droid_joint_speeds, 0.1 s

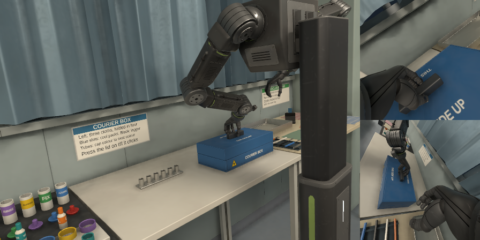R joints 30 110 -74 122 140 -21 -78, 300 -398 287, 0 1 -100, 70 72 0, 32, tips 13 17 105, 18 62 105, 4 62 105, -11 62 102, -23 63 92. L joints 50 4 -109 91 4 -71 109, 368 -129 123, 2 -18 -98, -99 14 -5, 16, tips 13 -25 104, 20 -54 106, 3 -53 105, -11 -52 102, -23 -51 91. Torso joints 935. Base. Camera -463 921 473, 76 -63 -19, -65 -75 -10

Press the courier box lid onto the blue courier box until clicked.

[0.01, 0.00, 0.00, 0.00, 0.01, -0.01, -0.01, 0.60, 0.000, 0.000, 0.000, 0.000, 0.000, 0.000, 0.000, 0.000, 0.000, 0.000, 0.000, 0.000, 0.000, 0.000, 0.000, -0.01, 0.01, 0.00, -0.01, -0.04, 0.00, 0.02, 0.99, 0.000, 0.000, 0.000, -0.005, 0.008, -0.011, 0.000, 0.000, 0.000, 0.000, 0.000, 0.000, 0.000, 0.000, 0.000, 0.000, 0.000, 0.000, 0.00]
